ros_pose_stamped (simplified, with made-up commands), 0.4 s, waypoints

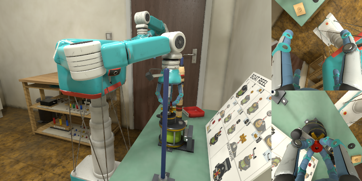R 486 -274 167, -1 -1 -100, -3 100 -1, 21, tips 0 -17 123, 17 0 123, 0 17 123, -17 0 123. L 275 84 307, 0 0 -100, 0 -100 0, 126, tips 0 73 123, 73 0 123, 0 -73 123, -73 0 123. Base. Camera 560 -841 372, -33 91 -27, 94 33 -2
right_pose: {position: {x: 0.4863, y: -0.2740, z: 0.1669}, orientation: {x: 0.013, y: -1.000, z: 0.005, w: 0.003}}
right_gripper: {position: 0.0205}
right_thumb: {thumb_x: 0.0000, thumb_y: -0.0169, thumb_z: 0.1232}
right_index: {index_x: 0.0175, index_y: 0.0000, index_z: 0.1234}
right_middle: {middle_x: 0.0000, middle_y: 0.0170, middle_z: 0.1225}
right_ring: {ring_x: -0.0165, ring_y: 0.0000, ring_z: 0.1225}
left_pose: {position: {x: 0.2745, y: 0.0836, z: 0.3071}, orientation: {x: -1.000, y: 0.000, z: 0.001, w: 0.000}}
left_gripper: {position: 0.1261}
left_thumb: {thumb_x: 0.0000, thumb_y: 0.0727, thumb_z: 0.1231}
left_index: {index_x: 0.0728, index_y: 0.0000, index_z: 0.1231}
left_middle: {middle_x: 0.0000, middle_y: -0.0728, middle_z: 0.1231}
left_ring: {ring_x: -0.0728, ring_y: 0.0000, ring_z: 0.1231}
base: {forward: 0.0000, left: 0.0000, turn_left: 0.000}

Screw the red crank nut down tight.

right_pose: {position: {x: 0.4879, y: -0.2735, z: 0.1679}, orientation: {x: -0.140, y: -0.990, z: 0.005, w: 0.003}}
right_gripper: {position: 0.0278}
right_thumb: {thumb_x: 0.0000, thumb_y: -0.0198, thumb_z: 0.1234}
right_index: {index_x: 0.0213, index_y: 0.0000, index_z: 0.1236}
right_middle: {middle_x: 0.0000, middle_y: 0.0216, middle_z: 0.1226}
right_ring: {ring_x: -0.0202, ring_y: 0.0000, ring_z: 0.1227}
left_pose: {position: {x: 0.2750, y: 0.0831, z: 0.3070}, orientation: {x: -1.000, y: 0.000, z: 0.001, w: 0.000}}
base: {forward: 0.0008, left: 0.0000, turn_left: 0.000}
